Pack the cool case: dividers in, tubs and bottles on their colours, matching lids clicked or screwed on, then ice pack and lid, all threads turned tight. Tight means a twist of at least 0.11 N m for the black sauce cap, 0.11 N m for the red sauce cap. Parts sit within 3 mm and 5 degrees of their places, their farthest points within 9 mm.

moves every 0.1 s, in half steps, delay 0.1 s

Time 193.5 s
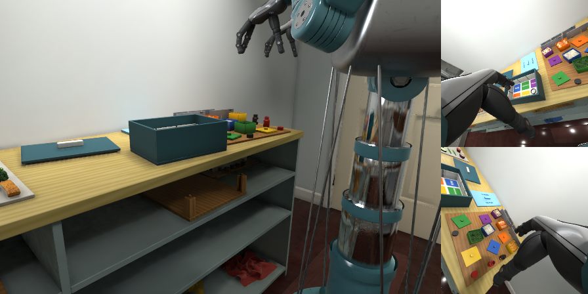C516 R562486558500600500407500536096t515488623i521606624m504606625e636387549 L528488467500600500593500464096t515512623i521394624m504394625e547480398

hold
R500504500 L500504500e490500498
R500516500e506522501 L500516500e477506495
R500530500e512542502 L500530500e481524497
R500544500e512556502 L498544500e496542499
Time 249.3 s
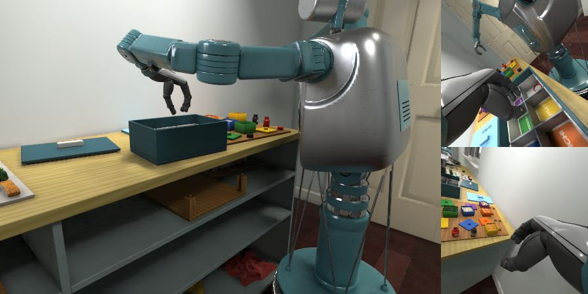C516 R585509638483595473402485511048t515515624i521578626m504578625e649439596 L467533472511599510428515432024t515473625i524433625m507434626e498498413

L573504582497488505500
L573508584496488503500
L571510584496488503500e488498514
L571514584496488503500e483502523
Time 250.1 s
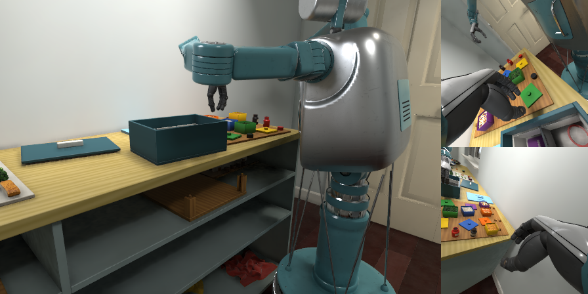C516 R585509638483595473402485511048t515515624i521578626m504578625e649438596 L498537507503600504441504419026t515474624i524433625m507433625e493500419

L546554554498492502500
L532556536
L519552521500498500500
L508540511500498500500
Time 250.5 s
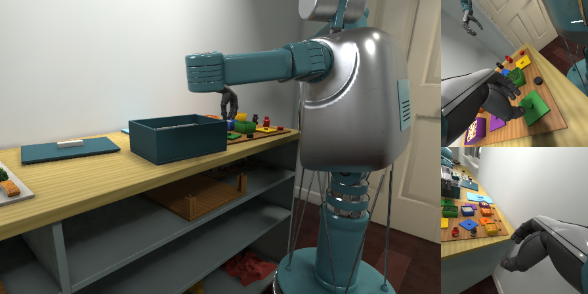C516 R585509638483595473402485511048t515515624i521578626m504578625e649438596 L508547519501600502446502416026t515474624i524433625m507433626e489505428

L503528504
L500514500
hold
hold
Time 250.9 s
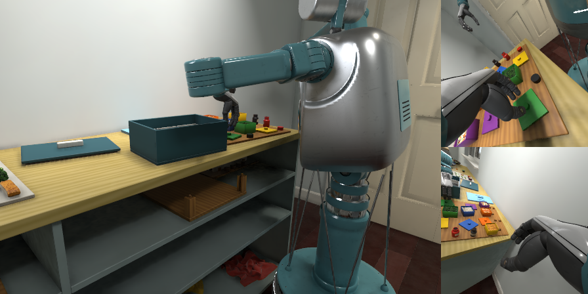C516 R585509638483595473402485511048t515515624i521578626m504578625e649438596 L509554520501600502447502415026t515474624i524433625m507433625e489507429

hold
hold
L500518498
L498534498
L498536498
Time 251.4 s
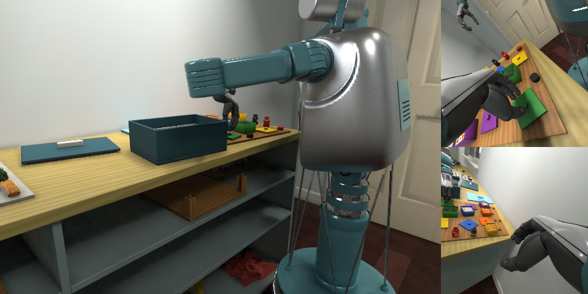C516 R585509638482595473402485511048t515515624i521578626m504578625e649438596 L509555520501600502447502415026t515474624i524433625m507433625e489508429

L500528500t500497500i500503500m500503500
L502518500t500495500i500505500m500505500
L500512500t500495500m500506500
L500506500t500496500i500505500m500506500
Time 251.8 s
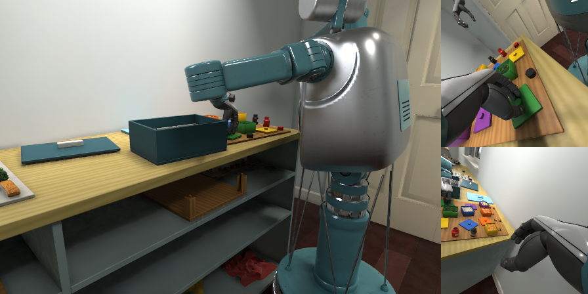C516 R585509638482595473402485511048t515515624i521578626m504578625e649438596 L509561520501600502447502415019t515471624i524436625m507436626e490510429

Lt500495500i500505500m500506500
Lt500495500i500505500m500501500
Lt500494500i500505500m500500499
Lt499492499i499501500
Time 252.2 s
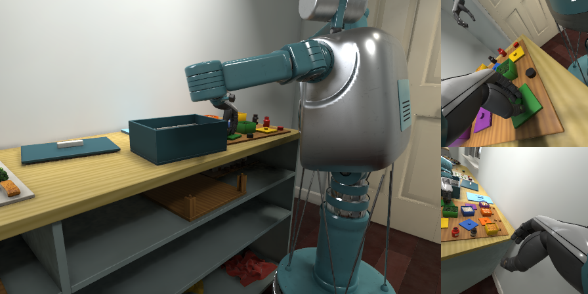C516 R585509638482595473402485511048t515515624i521578626m504578625e649438596 L509561520501600501447502415015t516470625i524441626m507439626e490510429

L500504500t500491499
L500488500t500490499
L502466502t500494499e496482501
L508438511500504500500t500494498i499505499m500504499
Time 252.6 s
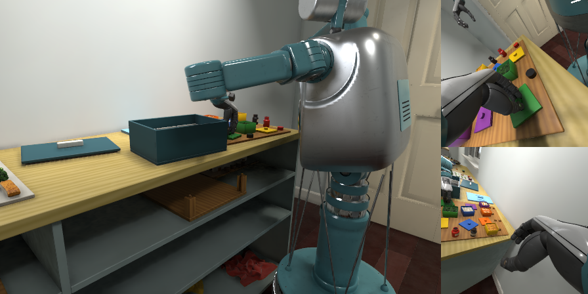C516 R585509638483595472402485511048t515515624i521578626m504578625e649438596 L509559520501600501447502415010t515464626i524440626m507438626e490510429

L515422522500508500500t501490496i499508497m499507497
L532426550500518500500t501486495i499510497m499508497
L549438572500526500500i499508497
L557452582500528500500
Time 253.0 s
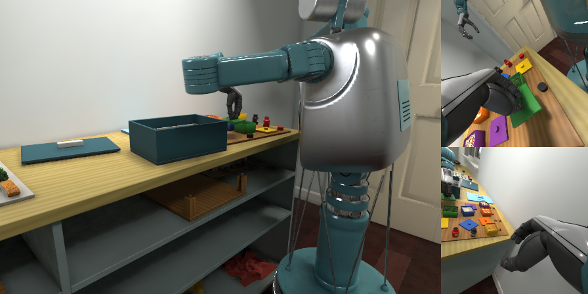C516 R585509638483595473402485511048t515515624i521578626m504578625e649438596 L514545527501600501439502421008t515464625i524443625m506440625e487506436

L554462579500528500500t502486495e485490614
L547478568500524500500i498506498
L537496555500518500500
L523512533502512500500
